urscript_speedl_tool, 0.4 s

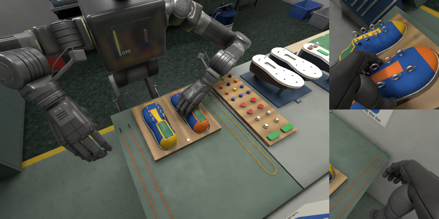R -190 383 206, 14 98 10, 59 0 -80, 75, tips 15 2 124, 21 92 125, 4 92 125, -13 92 122, -27 93 108. L 83 551 434, -1 100 -2, 91 1 42, 65, tips 14 -8 124, 21 -90 125, 4 -88 125, -13 -88 122, -27 -85 109. Base. Camera 604, -3 80 61, 100 4 0

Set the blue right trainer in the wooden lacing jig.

speedl(in_tool([0.000, 0.000, 0.000, 0.00, 0.00, 0.00]), a=5) # right
rq_move(54) # right
set_thumb([0.000, 0.000, 0.000]) # right
set_index([0.000, 0.000, 0.000]) # right
set_middle([0.000, 0.000, 0.000]) # right
set_ring([0.000, 0.000, 0.000]) # right
set_little([0.000, 0.000, 0.000]) # right
speedl(in_tool([0.001, 0.000, -0.011, 0.00, 0.00, 0.00]), a=5) # left
rq_move(38) # left
set_thumb([0.003, 0.025, 0.001]) # left
set_index([0.000, -0.023, 0.000]) # left
set_middle([0.000, -0.020, 0.000]) # left
set_ring([0.000, -0.021, 0.000]) # left
set_little([0.000, -0.015, 0.000]) # left
set_base([0.000, 0.000, 0.000])
